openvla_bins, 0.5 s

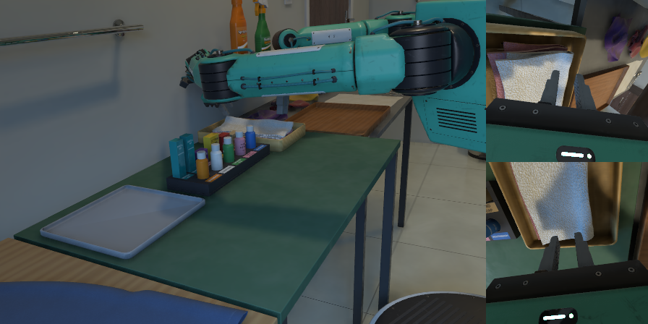R 123 -162 1415, -3 98 19, 48 -15 87, 24. L -52 -178 1505, 35 53 77, 34 -84 43, 24. Base. Camera 1173, -6 -94 -33

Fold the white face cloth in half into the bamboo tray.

128 129 130 129 128 127 33 129 129 129 128 128 128 45 128 128 128
